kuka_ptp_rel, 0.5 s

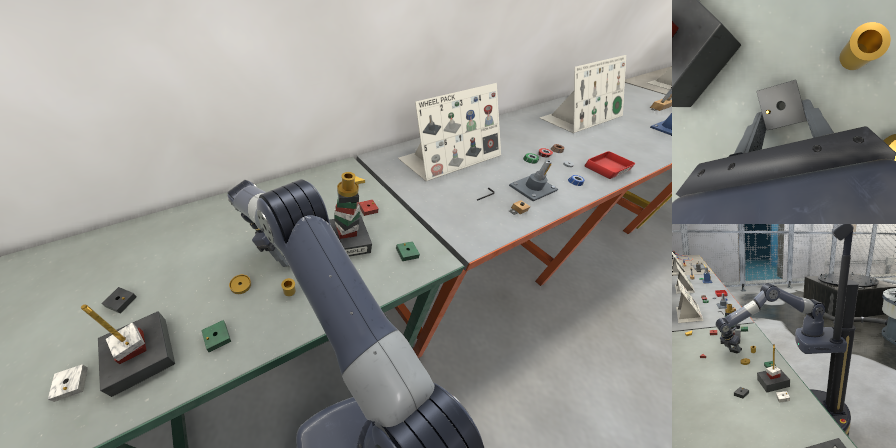R joints -20 71 43 -16 89 147, 597 129 18, -25 -38 -89, -83 56 0, 54. Torso joints 537. Base. Camera 21 134 705, 69 -18 -71, -25 -97 0

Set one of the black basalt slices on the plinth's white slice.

PTP_REL {A1 -4.20, A2 -7.56, A3 7.28, A4 -4.23, A5 -3.48, A6 -11.56}
GRIP(43.9)
